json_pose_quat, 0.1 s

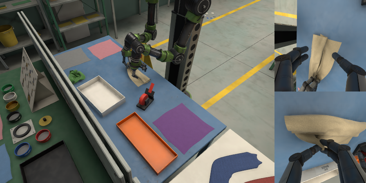R 455 -66 52, 20 38 -91, -31 90 30, 0, tips 0 -4 141, 12 6 144, -12 6 144. L 457 108 96, -38 -4 -93, 92 10 -38, 63, tips 0 40 145, 12 -39 147, -12 -39 147. Base. Camera 1062 915 944, -40 -57 -72, -80 60 -3
{"right": {"position": [0.455, -0.066, 0.052], "rotation": [0.129, -0.140, 0.966, 0.176], "gripper": 0.000, "thumb": [0.000, -0.004, 0.141], "index": [0.012, 0.006, 0.144], "middle": [-0.012, 0.006, 0.144]}, "left": {"position": [0.457, 0.108, 0.096], "rotation": [0.129, -0.656, -0.730, 0.143], "gripper": 0.063, "thumb": [0.000, 0.040, 0.145], "index": [0.012, -0.039, 0.147], "middle": [-0.012, -0.039, 0.147]}, "base": [0.000, 0.000, 0.000]}

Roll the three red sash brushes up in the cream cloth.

{"right": {"position": [0.445, -0.068, 0.055], "rotation": [0.167, -0.156, 0.948, 0.222], "thumb": [0.000, 0.006, 0.136], "index": [0.012, -0.004, 0.140], "middle": [-0.012, -0.004, 0.140]}, "left": {"position": [0.458, 0.108, 0.096], "thumb": [0.000, 0.041, 0.146]}}
